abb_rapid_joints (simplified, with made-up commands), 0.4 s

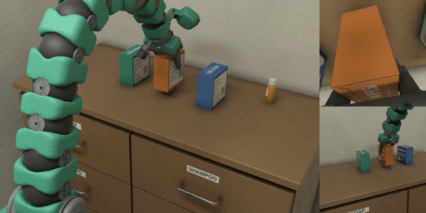R joints -10 7 3 22 -11 14 13, 662 66 1248, 50 1 -86, -1 100 1, 55. Torso joints 430. Camera -412 -566 1776, 74 46 -49, 53 -85 1
MoveAbsJ [-10.1,6.9,2.6,21.7,-11.3,14.2,13.0], v10, fine, tool0;
g_MoveTo 54.9;
Set_torso [430.1];

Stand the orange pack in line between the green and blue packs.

MoveAbsJ [-9.9,7.3,2.7,21.3,-11.4,14.2,12.6], v30, fine, tool0;
g_MoveTo 51.5;
